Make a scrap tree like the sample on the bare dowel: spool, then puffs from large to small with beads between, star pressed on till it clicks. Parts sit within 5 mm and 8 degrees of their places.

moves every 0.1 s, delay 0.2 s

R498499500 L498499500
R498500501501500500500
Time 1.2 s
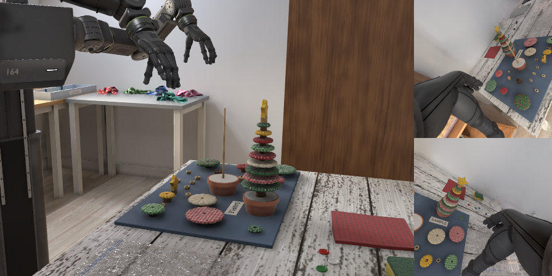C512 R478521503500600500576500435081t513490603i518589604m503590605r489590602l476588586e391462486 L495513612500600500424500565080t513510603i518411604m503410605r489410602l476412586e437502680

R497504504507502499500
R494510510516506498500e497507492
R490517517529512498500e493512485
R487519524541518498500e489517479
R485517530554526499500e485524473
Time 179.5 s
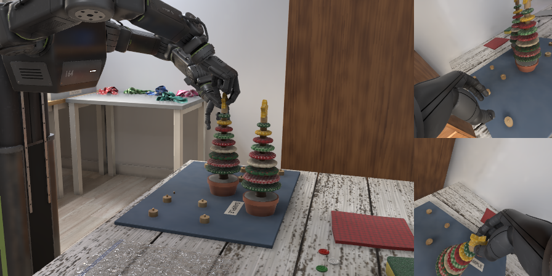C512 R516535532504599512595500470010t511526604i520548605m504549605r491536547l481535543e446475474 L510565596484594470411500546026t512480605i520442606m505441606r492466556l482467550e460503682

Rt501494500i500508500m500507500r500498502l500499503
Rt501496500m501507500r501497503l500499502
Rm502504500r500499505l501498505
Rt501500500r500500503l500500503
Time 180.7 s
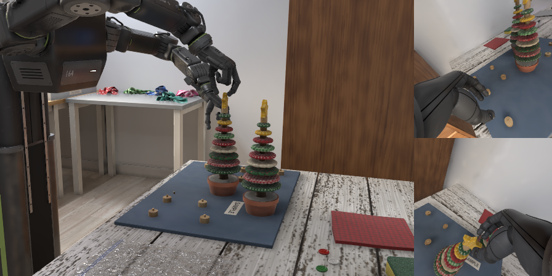C512 R514528530504599512595500470023t512521604i520557605m505557605r492534554l481534549e444473472 L510565596484594470411500546026t512480605i520442606m505441606r492466556l482467550e460502682

R452491474e461494469
R453493475e461498472
R467495483
hold
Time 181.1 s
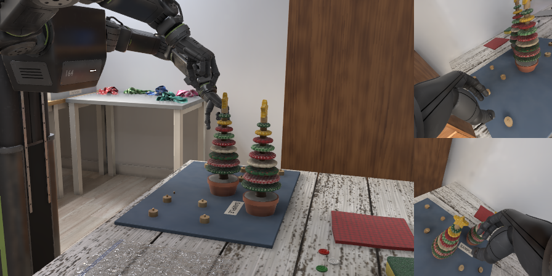C512 R499523521505599513595499470023t512521604i520557605m505557605r492534556l482533550e433469462 L510565596484594470411500546026t512480605i520442606m505441606r492466556l482467550e460502682

R494500498
hold
R499500500
hold
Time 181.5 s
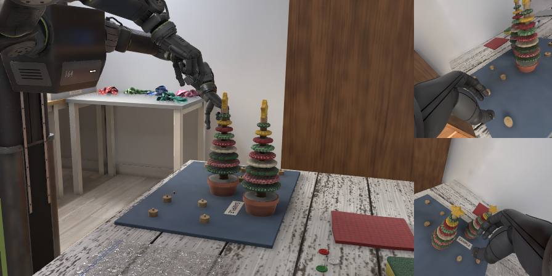C512 R494522518504599513595500470023t512521604i520557605m505557605r492534556l482533550e426469457 L510565596484594470411500546026t512480605i520442606m505441606r492466556l482467550e460503682

hold
hold
hold
hold
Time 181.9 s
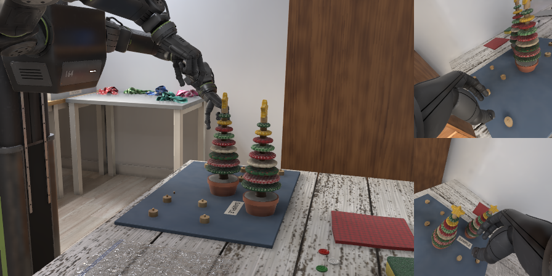C512 R494522518504599512595500470023t512521604i520557605m505557605r492534556l482533550e426469457 L510565596484594470411500546026t512480605i520442606m505441606r492466556l482467550e460503682

hold
hold
hold
hold
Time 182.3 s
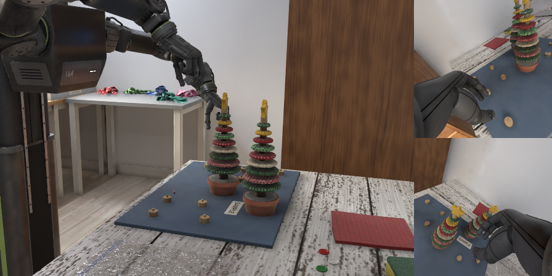C512 R494522518504599512595500470023t512521604i520557605m505557605r492534556l482533550e426469457 L510565596484594470411500546026t512480605i520442606m505441606r492466556l482467550e460503682

done
